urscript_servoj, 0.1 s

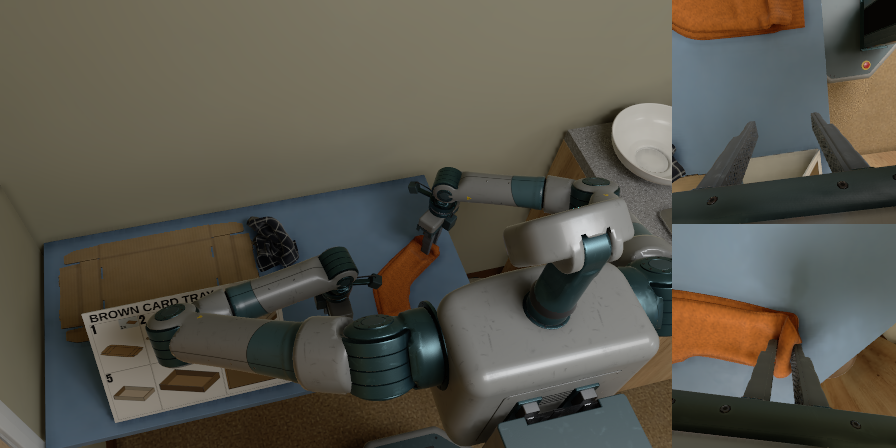R joints 56 23 -86 78 -116 73 21, 596 -109 15, -3 5 -100, 59 -81 -6, 20. L joints 44 51 -78 134 53 -92 -10, 366 223 129, 0 0 -100, -100 0 0, 74. Torso joints 891. Base. Camera -306 437 1550, 55 -17 -82, -24 -97 4
servoj([0.9785, 0.4050, -1.5096, 1.3648, -2.0251, 1.2716, 0.3678]) # right
rq_move(215) # right
servoj([0.7712, 0.8835, -1.3698, 2.3458, 0.9192, -1.5990, -0.1673]) # left
rq_move(108) # left
set_torso([0.891])
set_base([0.000, 0.000, 0.0000])

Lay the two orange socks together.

servoj([0.9761, 0.4011, -1.5144, 1.3574, -2.0328, 1.2700, 0.3687]) # right
rq_move(216) # right
servoj([0.7721, 0.8829, -1.3694, 2.3450, 0.9207, -1.5996, -0.1676]) # left
set_base([0.000, 0.000, -0.0002])
